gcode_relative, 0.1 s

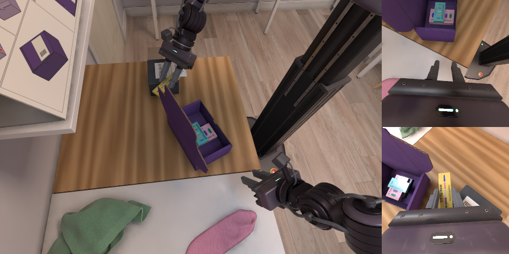R 389 -201 110, 57 27 -77, 43 -90 0, 31. L 313 197 95, 10 -57 -82, -99 -6 -9, 30. Base. Camera 548 241 668, -24 -40 -88, -89 46 4

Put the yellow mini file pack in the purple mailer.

T1 G91 G1 X-7.6 Y19.0 Z-0.4 A0.2 B-0.3 C3.3 S26.2
T2 G91 G1 X-0.3 Y-0.3 Z0.2
